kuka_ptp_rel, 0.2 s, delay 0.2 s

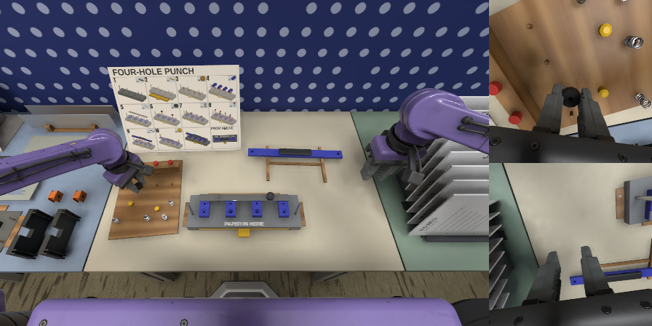R joints 142 75 34 124 -54 -95 70, 409 -324 217, 0 0 -100, 0 100 0, 29. L joints 92 67 61 104 -76 -75 123, 460 342 59, 1 1 -100, -89 45 0, 23. Torso joints 814. Base. Head 0 57. Camera 119 0 717, 54 0 -84, 0 -100 0

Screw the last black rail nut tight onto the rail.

R: PTP_REL {A1 0.00, A2 -0.05, A3 0.01, A4 -0.01, A5 0.03, A6 0.01, A7 0.01}
R: GRIP(30.0)
L: PTP_REL {A1 1.56, A2 -4.91, A3 -0.38, A4 2.74, A5 0.53, A6 -0.42, A7 6.27}
L: GRIP(0.0)
